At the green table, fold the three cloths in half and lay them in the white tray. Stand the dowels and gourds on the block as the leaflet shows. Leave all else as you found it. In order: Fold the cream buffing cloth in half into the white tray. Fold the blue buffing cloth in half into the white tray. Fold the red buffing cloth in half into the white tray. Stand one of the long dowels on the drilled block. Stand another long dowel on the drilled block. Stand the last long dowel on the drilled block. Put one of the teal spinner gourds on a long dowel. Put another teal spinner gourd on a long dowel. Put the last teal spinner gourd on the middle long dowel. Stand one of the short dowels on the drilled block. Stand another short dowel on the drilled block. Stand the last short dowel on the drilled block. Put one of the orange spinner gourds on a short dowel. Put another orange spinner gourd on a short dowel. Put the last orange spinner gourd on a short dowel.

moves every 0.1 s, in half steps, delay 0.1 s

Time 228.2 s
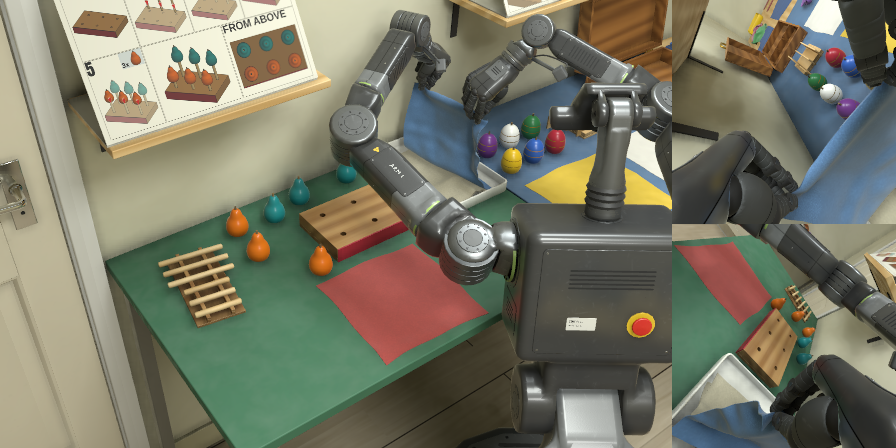C538 R579719623483596524418500443000t515543623i522552626m506551625r487547622l473549609e665694585 L553719661481594527418500443000t514463624i521450625m502452625r487453622l472451610e508699571

R487516485e496502500 L486516487e483502487
R487514485 L485516486e482496485
R485516486 L483516487e485504486
R485516486 L483516487
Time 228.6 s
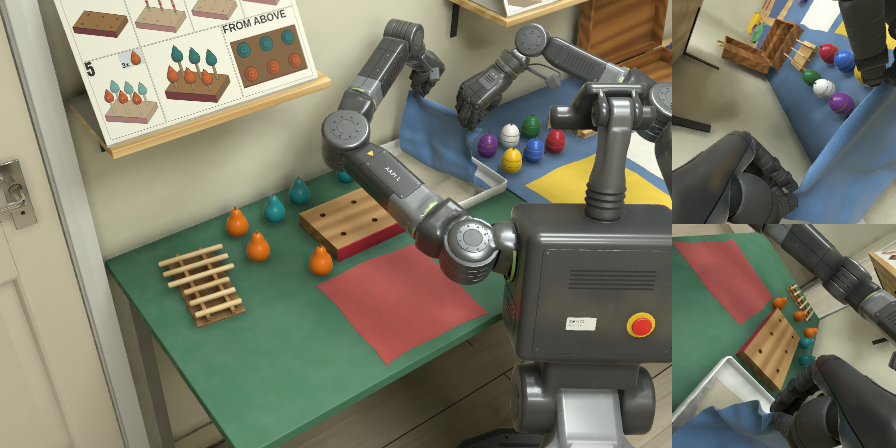C538 R576723621483596524418500443000t515543623i522552626m506551625r487547622l473549609e665695586 L550723658481594527418500443000t514463624i521450625m502452625r487453622l472451610e504699568

R486516487 L484518488
R488516486 L486518487
R488516486 L486516487
R487516485 L485516486
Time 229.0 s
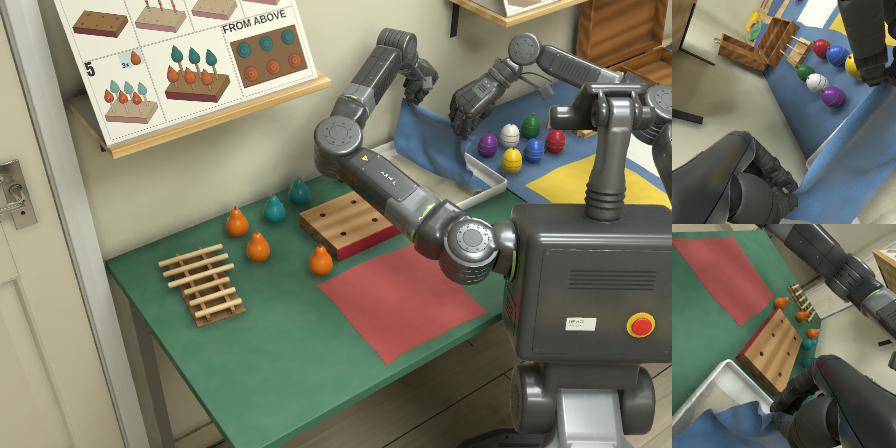C538 R572727618483596524418500443000t515543623i522552626m506551625r487547622l473549609e664696586 L546727656481594527418500443000t514463624i521450625m502452625r487453622l472451610e500701565

R487516485 L485516486e485500486
R485518486 L484518488e487498485
R486518487 L484516488
R488518486 L486518487
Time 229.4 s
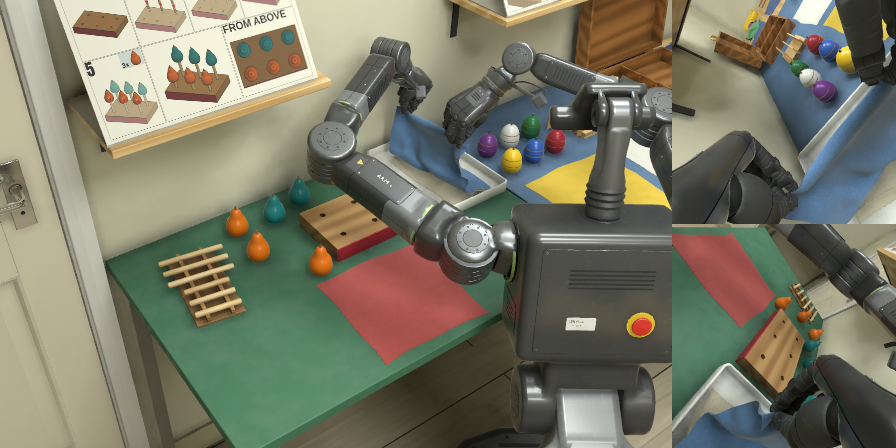C538 R569731616483596524418500443000t515543623i522552626m506551625r487547622l473549609e662698587 L543731654481594527418500443000t514463624i521450625m502452625r487453622l472451610e497702561

R488516486 L486518487
R488516486 L486516487
R486516487 L486516487
R486518487 L484518488
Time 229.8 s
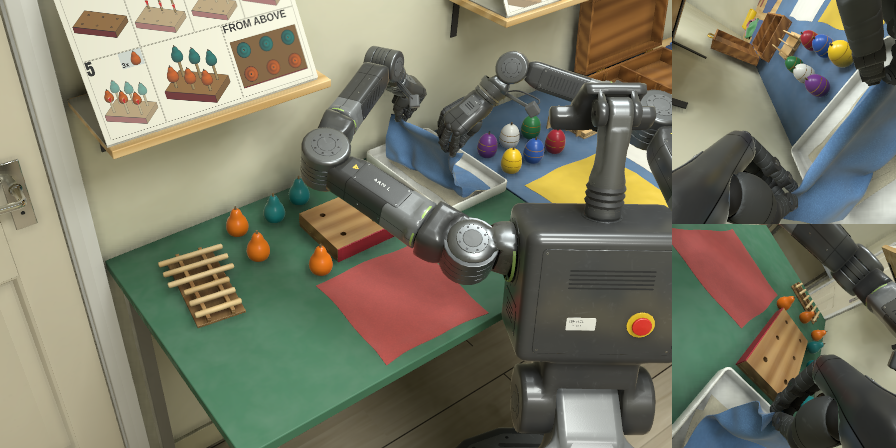C538 R565735614483596524418500443000t515543623i522552626m506551625r487547622l473549609e661700587 L540735651481594527418500443000t514463624i521450625m502452625r487453622l472451610e494704558

R488518486 L486518487e489502488
R488516486 L486518487e490500487
R491512489 L490512490
R495508491 L493508492
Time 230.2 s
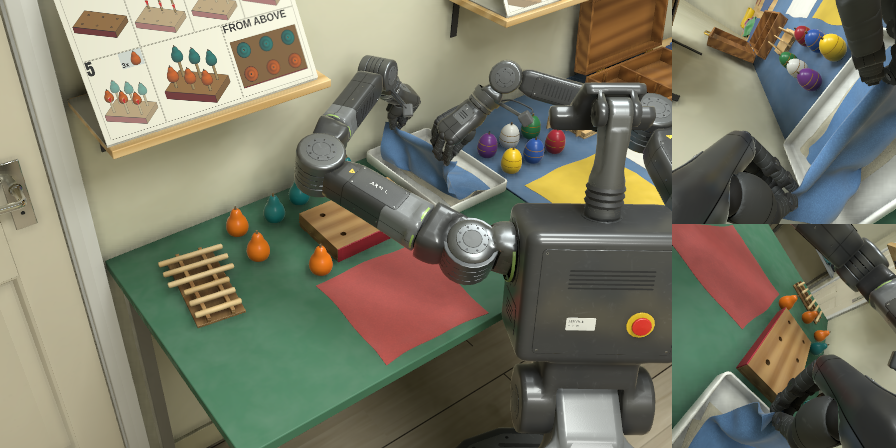C538 R562739612483596524418500443000t515543623i522552626m506551625r487547622l473549609e659702587 L536739649481594527418500443000t514463624i521450625m502452625r487453622l472451610e492705555

R499504494
hold
hold
hold
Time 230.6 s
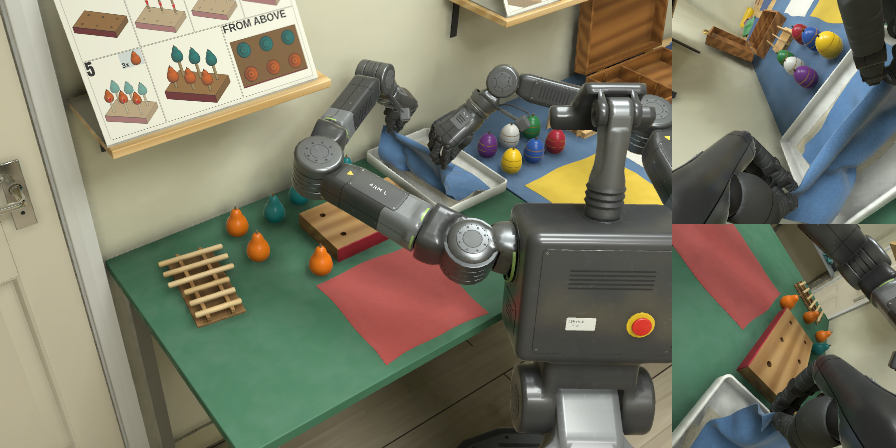C538 R561740611483596524418500443000t515543623i522552626m506551625r487547622l473549609e659702587 L535741648481594527418500443000t514463624i521450625m502452625r487453622l472451610e491705554

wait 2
R507500500e500498500 L505502501
R512504505e504498500 L509506504
R518508508 L513510506500498500500
R521512509 L517510509
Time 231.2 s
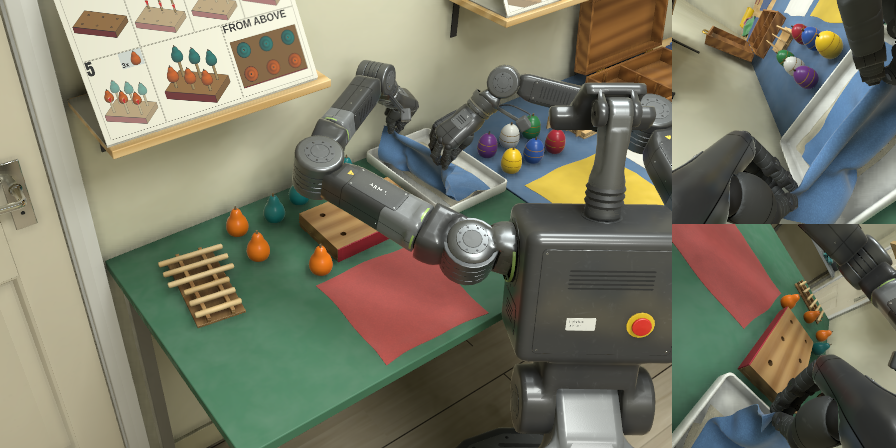C538 R562741611483596524418500443000t515543623i522552626m506551625r487547622l473549609e659702587 L536742649481594527418500443000t514463624i521450625m502452625r487453622l472451610e492706555

R522516510 L519514510
R522514510 L519514512
R522512510 L518514511e512492516
R522512510 L518514511e513488515
